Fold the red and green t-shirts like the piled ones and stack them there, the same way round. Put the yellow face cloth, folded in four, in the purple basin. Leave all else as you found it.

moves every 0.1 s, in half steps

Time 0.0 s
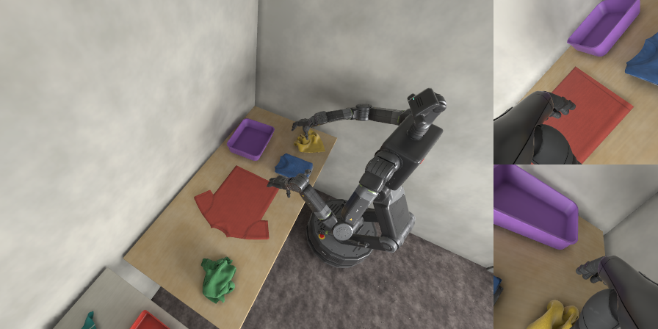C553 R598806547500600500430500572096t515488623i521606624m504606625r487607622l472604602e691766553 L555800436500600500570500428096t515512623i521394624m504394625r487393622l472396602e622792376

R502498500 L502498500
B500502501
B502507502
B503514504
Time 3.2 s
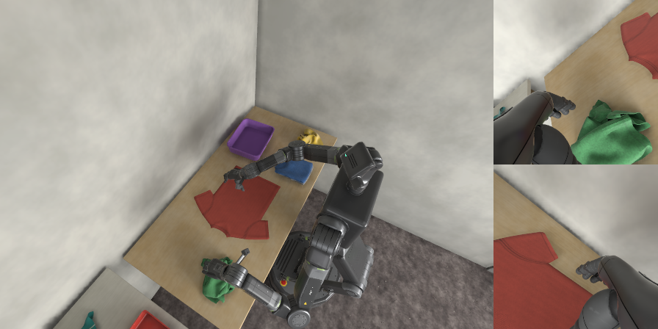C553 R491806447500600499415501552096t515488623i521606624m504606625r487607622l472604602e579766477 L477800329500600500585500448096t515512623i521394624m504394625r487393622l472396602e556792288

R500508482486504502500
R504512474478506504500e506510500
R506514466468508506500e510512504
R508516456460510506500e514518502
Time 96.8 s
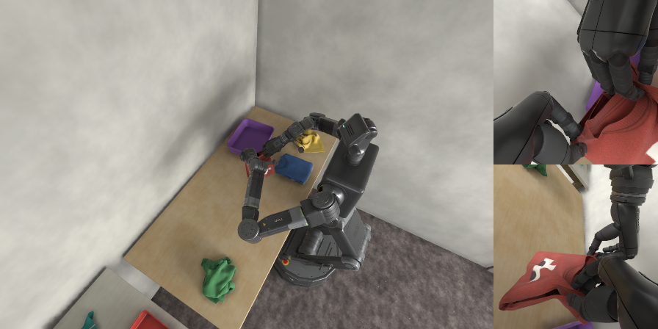C553 R543780482481594530415499447000t519551622i520568625m504561626r487559621l473561609e616768535 L513780472481594530520533408001t513468624i521453624m507452626r488453622l472451609e512761360

R504494520504474502500 L516494492504472504500
R504496520504474502500 L516496492504472504500
R504496518504472502500 L518496492502472502500
R504498518502472502500 L518498490502472502500
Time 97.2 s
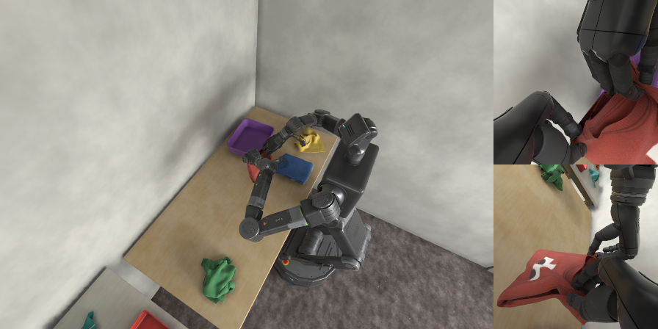C553 R543780486474592528428500431000t519551622i520568625m504561626r487559621l473561609e622765539 L515780470474592528538536415001t513468624i521454624m507452626r488453622l472451609e514765363

R504498518502474502500 L520498490502474504500
R504498518502474504500 L520500490502472504500
R502498516502472504500 L522498492500472504500e504516540
R500498514502472502500 L522498492500472502500e504514544
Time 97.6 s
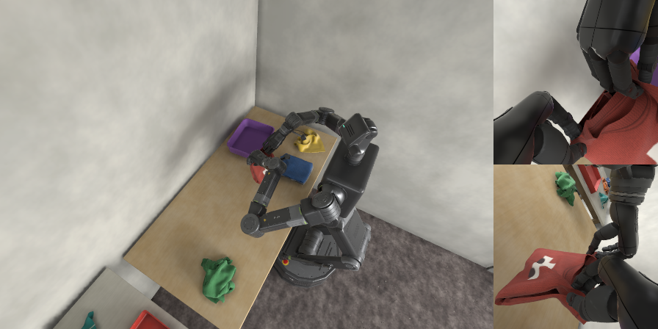C553 R543780490466591523443500418000t520551622i520568625m504561626r487559621l473561609e628764542 L519780468466591523554539425001t513468624i521454624m507452626r488453622l472451609e516770370

R500498512502472502500 L520498492502472502500e508516546
R500500510502474502500 L522500492502474502500e510516544
R500498504500484502500 L514498494500484502500
hold
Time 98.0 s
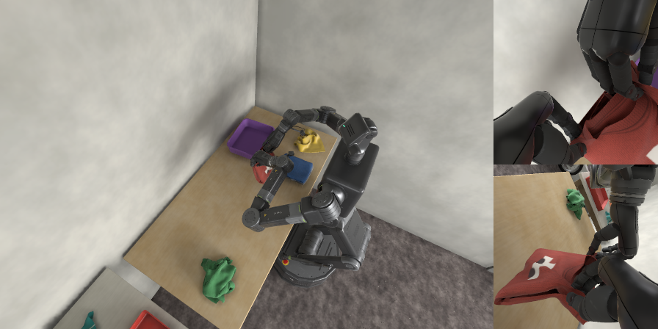C553 R543780492462591518456500410000t520551622i520568625m504561626r487559621l473561609e630762543 L522780467462591518564540434000t513468624i521454624m507452626r488453622l472451609e517773378

hold
hold
hold
hold
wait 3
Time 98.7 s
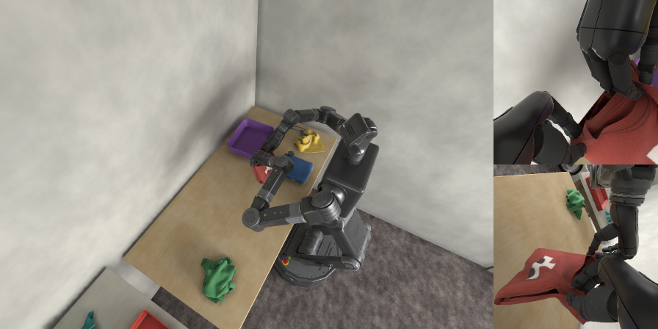C553 R543780492462591518456500410000t520551622i520568625m504561626r487559621l473561609e631762543 L522780467462591518564540434000t513468624i521454624m507452626r488453622l472451609e517773378

B496496500
B486488500
B474479500
B464471500
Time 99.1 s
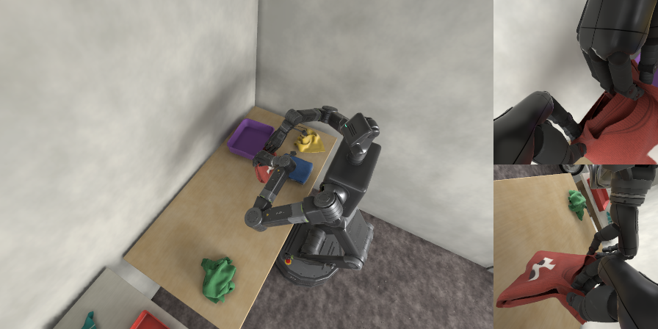C553 R548780493463591518456500410000t520551622i520568625m504561626r487559621l473561609e638762544 L528781468463591518564539434000t513468624i521454624m507452626r488453622l472451609e525773379

B459466500
L508496502500500502500 B457464500
B460467500
B468474500
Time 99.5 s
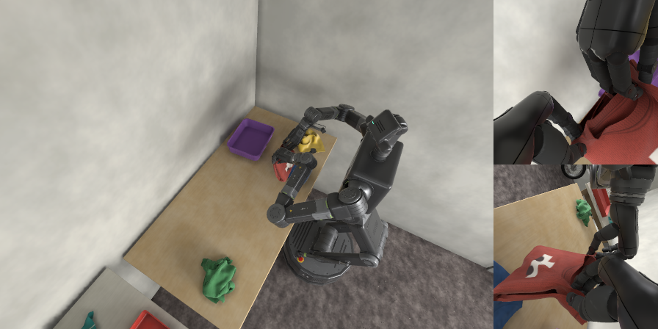C553 R574780497462590518456499410000t520551622i520568625m504561626r487559621l473561609e661762547 L554780472461590518564540434000t513468624i521454624m507452626r488453622l472451609e548773383

B480484500
L486502494 B492493500
hold
B500500500
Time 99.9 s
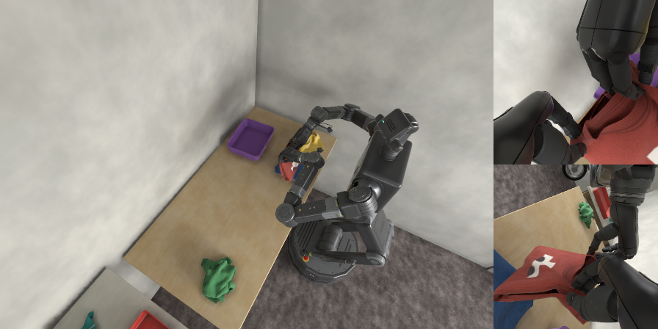C553 R580780497462591518456500410000t520551622i520568625m504561626r487559621l473561609e667763548 L560780472462591518564540434000t513468624i521454624m507452626r488453622l472451609e555773383

B499499500
B497498500
B496497500
B495496500
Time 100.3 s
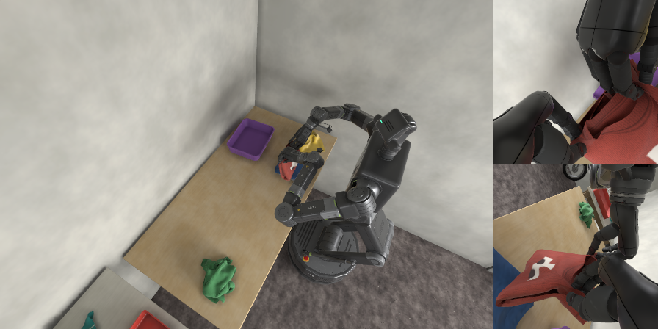C553 R581780498462591518456500410000t520551622i520568625m504561626r487559621l473561609e669762548 L561780473462591518564540434000t513468624i521454624m507452626r488453622l472451609e556773384

B495496500
B495496500
B495496500
R500498498 B494495500
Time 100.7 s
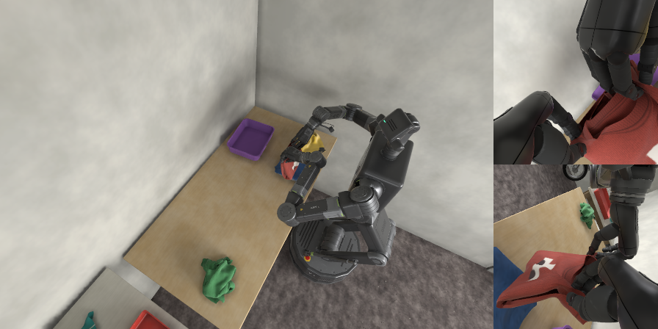C553 R584780498462591518456500410000t520551622i520568625m504561626r487559621l473561609e672762549 L564780473462591518564540434000t513468624i521454624m507452626r488453622l472451609e559773384

B494494500
B493494500
B493494500
B492494500
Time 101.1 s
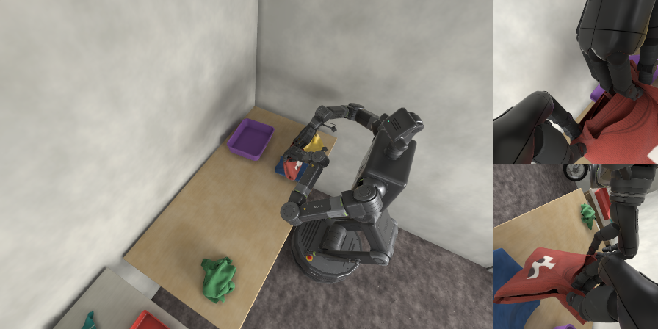C553 R588780499462591518456500410000t520551622i520568625m504561626r487559621l473561609e676763549 L568780474462591518564540434000t513468624i521454624m507452626r488453622l472451609e563773385

B492493500
B492493500
B492493500
B492493500
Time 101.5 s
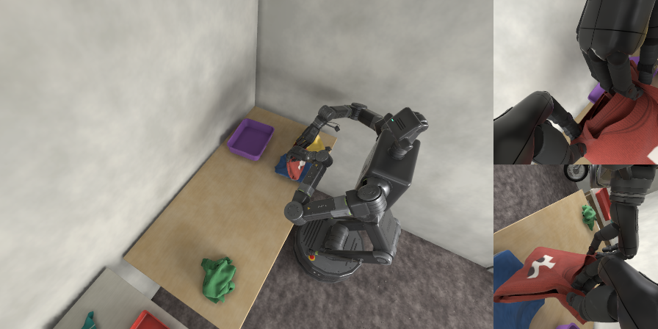C553 R592780499462591518456500410000t520551622i520568625m504561626r487559621l473561609e680763550 L572780475462591518564540434000t513468624i521454624m507452626r488453622l472451609e567773386

B492494500
B491494500
B492493500
B492493500
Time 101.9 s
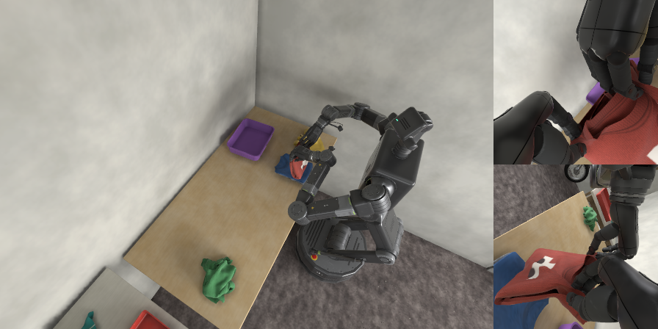C553 R597780500462591518456500410000t520551622i520568625m504561626r487559621l473561609e685763551 L577780475462591518564540434000t513468624i521454624m507452626r488453622l472451609e572773386

B492494500
B493494500
B494494500
B494495500
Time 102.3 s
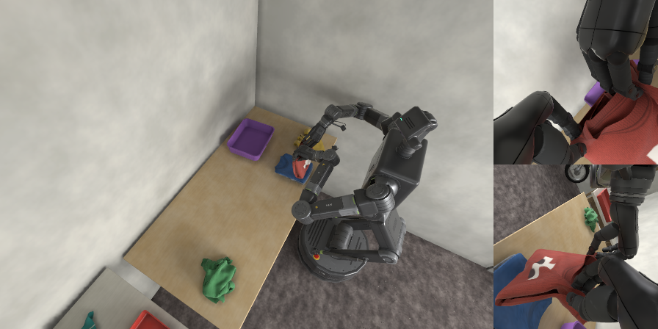C553 R601780501462591518456500410000t520551622i520568625m504561626r487559621l473561609e689763551 L581780476462591518564540434000t513468624i521454624m507452626r488453622l472451609e576773387

B494495500
B494495500
B495496500
B496497500
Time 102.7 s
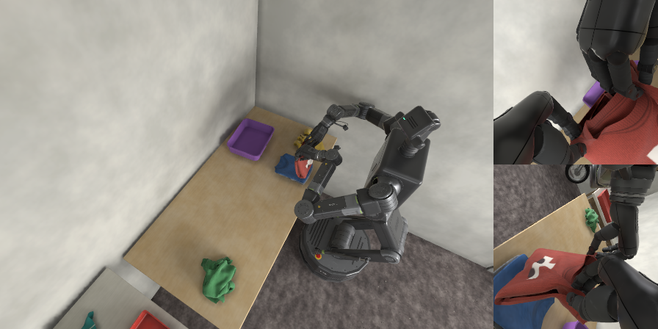C553 R604780501462591518456500410000t520551622i520568625m504561626r487559621l473561609e692763552 L584780476462591518564540434000t513468624i521454624m507452626r488453622l472451609e579773387

B496497500
B497497500
B498498500
B498499500
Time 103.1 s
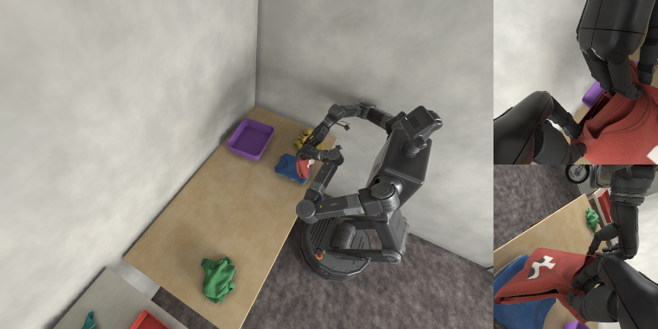C553 R606780502462591518456500410000t520551622i520568625m504561626r487559621l473561609e694763552 L586780477462591518564540434000t513468624i521454624m507452626r488453622l472451609e581773388

hold
hold
hold
hold
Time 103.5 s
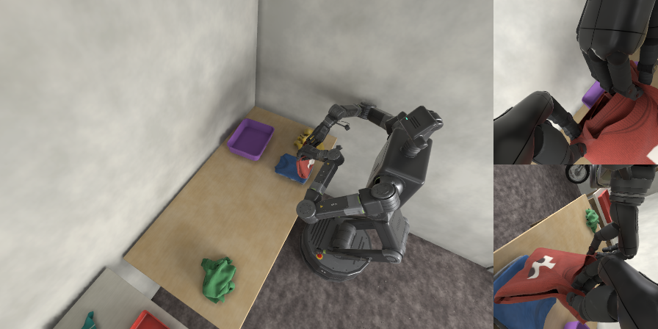C553 R606780501462591518456500410000t520551622i520568625m504561626r487559621l473561609e694763552 L586780476462591518564540434000t513468624i521454624m507452626r488453622l472451609e581773388

hold
hold
hold
hold
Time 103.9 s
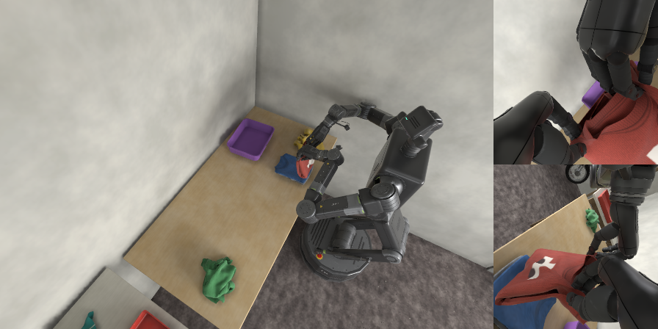C553 R606780501462591518456500410000t520551622i520568625m504561626r487559621l473561609e694763552 L586780477462591518564540434000t513468624i521454624m507452626r488453622l472451609e581773388

hold
hold
hold
hold
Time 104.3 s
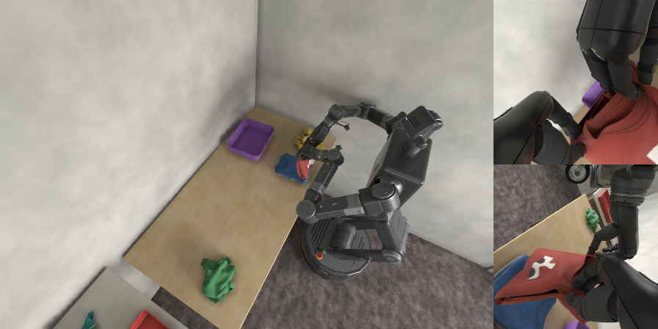C553 R606780501462591518456500410000t520551622i520568625m504561626r487559621l473561609e694763552 L586780476462591518564540434000t513468624i521454624m507452626r488453622l472451609e581773388

hold
hold
hold
hold
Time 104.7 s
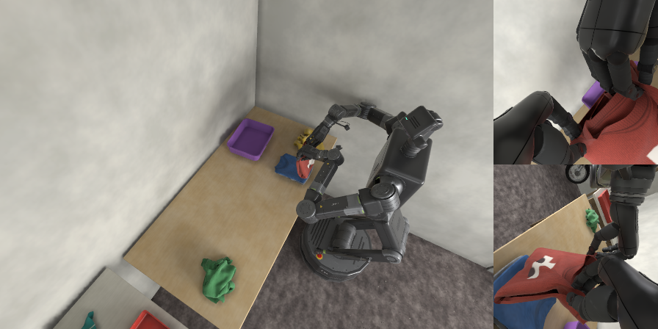C553 R606780501462591518456500410000t520551622i520568625m504561626r487559621l473561609e694763552 L586780476462591518564540434000t513468624i521454624m507452626r488453622l472451609e581773388

hold
hold
hold
hold
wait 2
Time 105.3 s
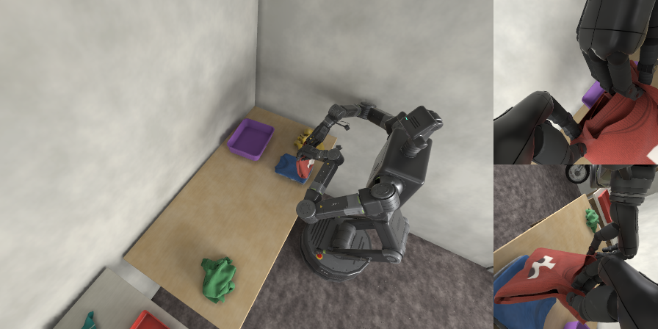C553 R606780501462591518456500410000t520551622i520568625m504561626r487559621l473561609e694763552 L586780476462591518564540434000t513468624i521454624m507452626r488453622l472451609e581773388

Re498512494
Re492538480
Re486558468
Re482564460
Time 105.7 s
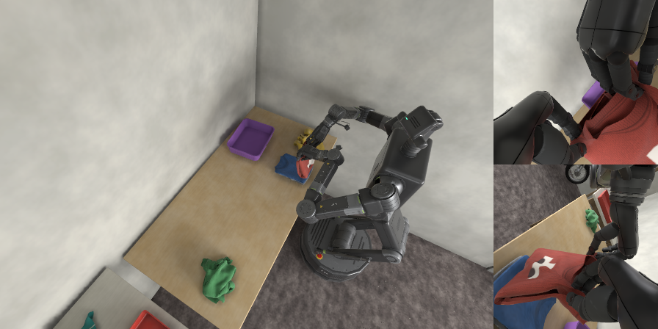C553 R606780501462591518456499410000t520551622i520568625m504561626r487559621l473561609e692769548 L586780477462591518564540434000t513468624i521454624m507452626r488453622l472451609e581773388

Re478564454
Re476562448
Re472560444
Re470556438
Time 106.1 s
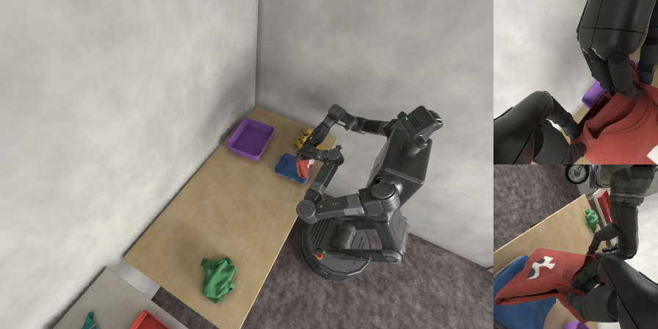C553 R606780501462591518456499410000t520551622i520568625m504561626r487559621l473561609e687783538 L586780476462591518564540434000t513468624i521454624m507452626r488453622l472451609e581773388

Re472544444
hold
hold
hold
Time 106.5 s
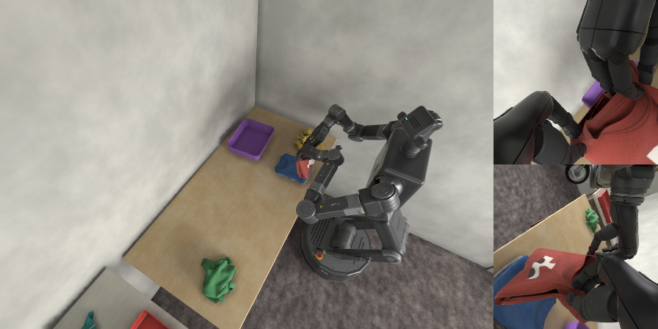C553 R606780501462591518456500410000t520551622i520568625m504561626r487559621l473561609e684789530 L586780476462591518564540434000t513468624i521454624m507452626r488453622l472451609e581773388

hold
R506512498 L506512498
R508526496 L508526496
R508532496500500498500e520520488 L508534496500500498500
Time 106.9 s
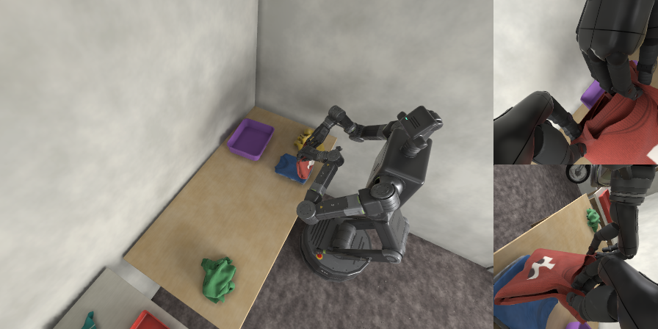C553 R607783501462591518456500410000t520551622i520568625m504561626r487559621l473561609e686790530 L587783476462591518564540434000t513468624i521454624m507452626r488453622l472451609e582774387

R506532498 L506534496
R504534498500500498500 L502534498498498498500
R502534500500500498500 L500534498
R496532504498500496500 L496532504498500498500
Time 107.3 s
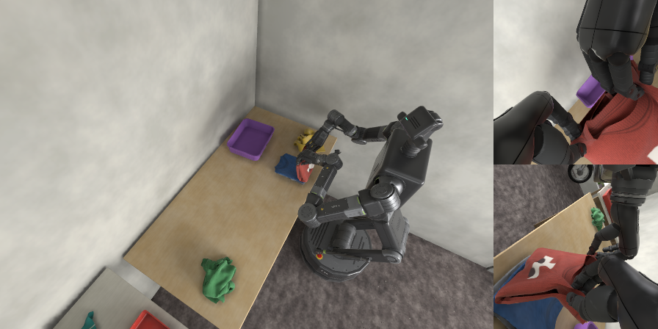C553 R607790501464591518456500410000t520551622i520568625m504561626r487559621l473561609e690793528 L587791476463591517565538434000t513468624i521454624m507452626r488453622l472451609e584778385

R488528508498500496500 L488528506498500496500
R480524510498500496500 L482526510498500494500
R478522512498500496500 L478522512498500494500e496496496
R476520512498500496500 L476520512e496494498
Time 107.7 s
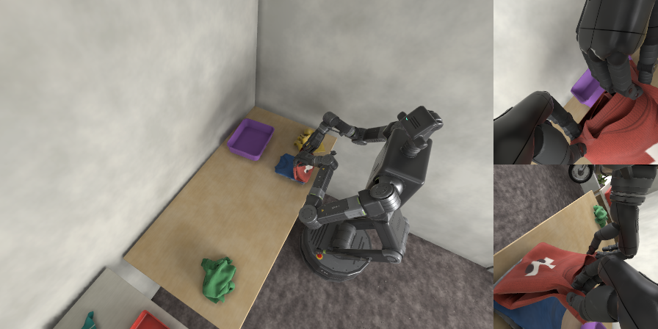C553 R604797503467593517456500410000t520551622i520568625m504561626r487559621l473561609e690794527 L584797478467593515566535434000t513468624i521454624m507452626r488453622l472451609e584778384

R478520512498500496500 L476520512500500496500
R478522512498500494500 L478522512498500494500
R478522512498500494500 L478522512498500494500
R480522512498500494500 L480522512498500494500
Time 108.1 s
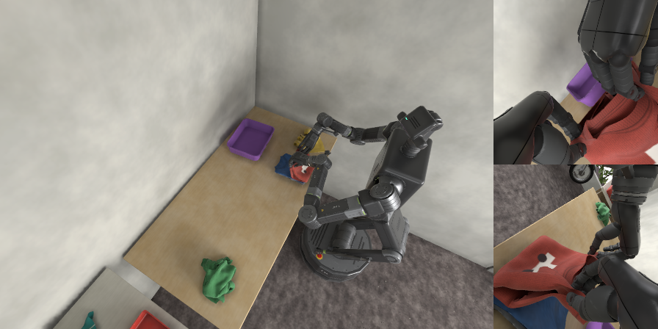C553 R599802506471594515456500410000t520551622i520568625m504561626r487559621l473561609e686793527 L579802481470594514567531433000t513468624i521454624m507452626r488453622l472451609e584778384

R480524512496500494500 L480524510496500492500
R480524510496500492500 L480524510496500492500
R482524510498500492500 L480524510496500492500
R482524512498500494500 L482524510498500492500
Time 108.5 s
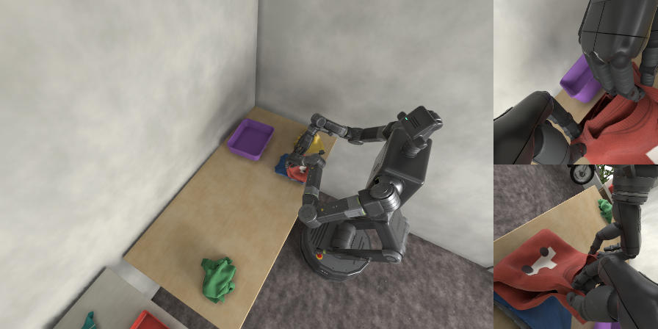C553 R594808509476596512456501410000t520551622i520568625m504561626r487559621l473561609e683792526 L574808484476596511569525432000t513468624i520454624m507452626r488453622l472451609e585779385

R480524512496500494500 L480524510498500494500
R482526510496500492500 L482526510496500494500
R482526510496500492500 L482526510496500492500
R482526510496500492500 L482526510496500490500e496494510
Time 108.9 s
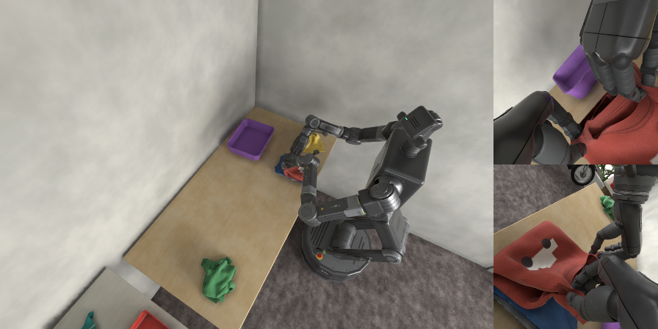C553 R590814511482598509456500410000t520551622i520568625m504561626r487559621l473561609e678791525 L570814486481598508570519432000t513468624i520454624m507452626r488453622l472451609e585779387

R482526510498500492500 L482524510496500492500
R484526510498500490500 L482526510496500492500
R484526510496500490500 L482526508496500490500
R484528510496500490500 L482526510496500490500
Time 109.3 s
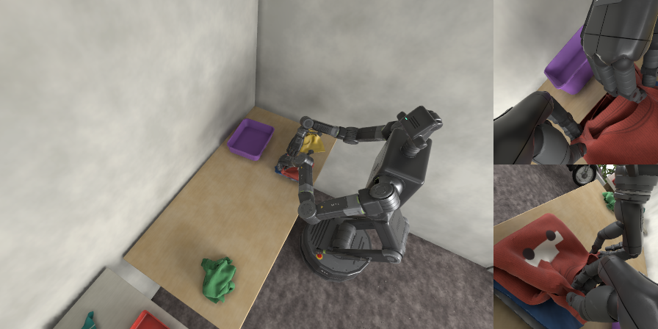C553 R587820514489599506456500410000t520551622i520568625m504561626r487559621l473561609e673788524 L566820489489599505572512431000t513468624i520454624m507452626r488453622l472451609e585778390

R484528510496500492500 L484528510496500490500
R484528510496500492500 L484528510496500490500
R486524510496500492500 L486526508496500492500
R492514504498500494500 L492516504498500494500
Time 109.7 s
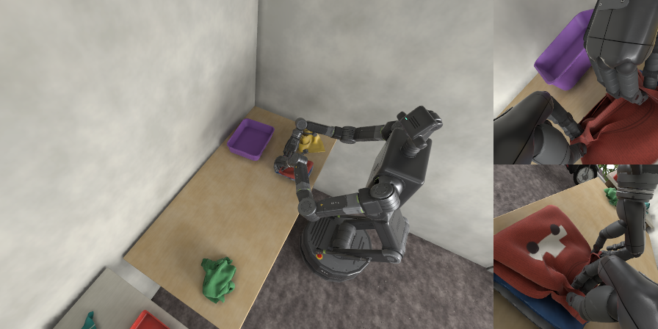C553 R583826516496600502456500410000t520551622i520568625m504561626r487559621l473561609e667785523 L563826491496600501572504431000t513468624i520454624m507452626r488453622l472451609e585778394

hold
R502502500
hold
hold
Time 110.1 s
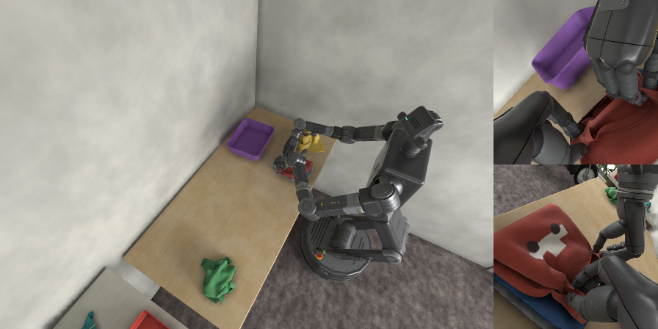C553 R583827516497600502457500410000t520551622i520568625m504561626r487559621l473561609e666785522 L563827491497600501572503431000t513468624i520454624m507452627r488453622l472451609e585778394

R500498502t499522487 L500500498t506469488
R502494502t498510493i501490497m501494497r500503501l500503500 L500496498t505477492i500506497m498503496r499494501l498494501
R502492502t496488501i501498500m500504499r500509501l500509500 L500492500t503496499i501489502m498488500r499485501l498484501
R504490502t495473503i501504501m500511500r501510500l500512500 L498492500t502510501i500477501m498478499r499477500l500477501
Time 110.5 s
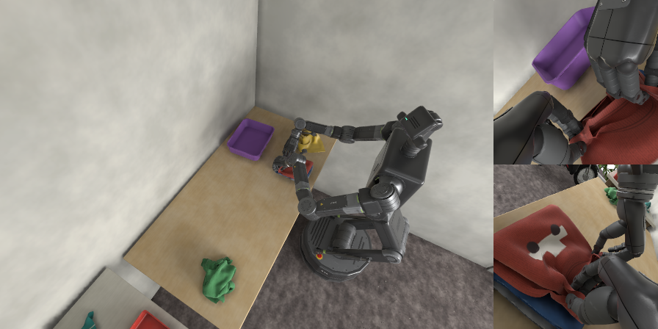C553 R583826516497600502456501410003t519546622i521567625m504562625r487565622l472567609e666785523 L562826491497600501572503431004t514465623i522448626m505445626r487444623l470442610e585778394

R504490504t495470503i500505501m500512500r500509500l500510500 L496492502t502514501i500478501m499480499r500483499l501482500
R506494504t497476501i500506500m500509500r500506500 L496494502t501516501i499483500m499485499r501492499
R504494506t499490500i500502500 L496494502t500510500m499494500r501494499l501495499
R504496506t500498500m500501500r500502500 L496496502t500502500m500499500l501497499
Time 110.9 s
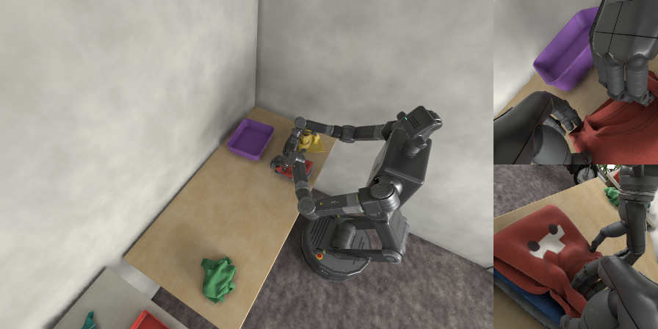C553 R583825518497600502456501410039t515520624i521573625m504573625r487572622l472574609e667784523 L561825492497600501572503431039t515481624i521428626m504427625r488429621l472427610e585777395

R504496506t500501500 L494496504
R504498506t500502500m500499500 L494496504t500497500
R504498506t500501500 L494496504
R504498506 L494498504
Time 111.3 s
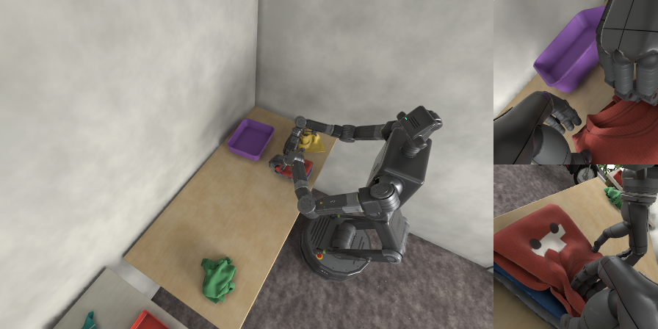C553 R584825519497600502456501410037t515521624i521573626m504572625r487573622l472574609e667784524 L559825493497600501572503431037t516479624i521427626m504428625r488427621l472425609e585777396

R504496506 L494498504
R504496506i500499500 L494498502
hold
Lt499500500
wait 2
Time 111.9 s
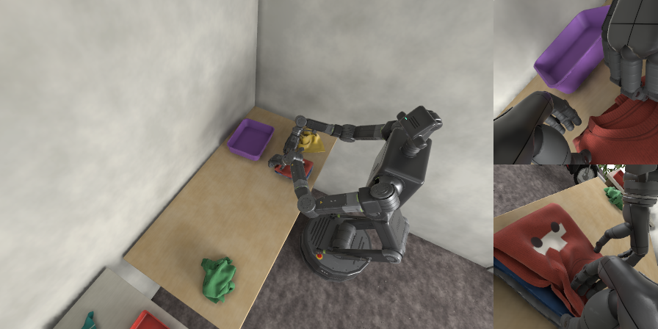C553 R584825521497600502456501410036t515521624i521572626m504572625r487573622l472574609e667784525 L558825494497600501572503431037t515479624i521427626m504428625r488427621l472425609e585777397

R500484506 L488482502
R498468514500502500500 L476466506
R498464512498510500500 L480462502e486474506
R500466502498520498500 L488466492500498500500
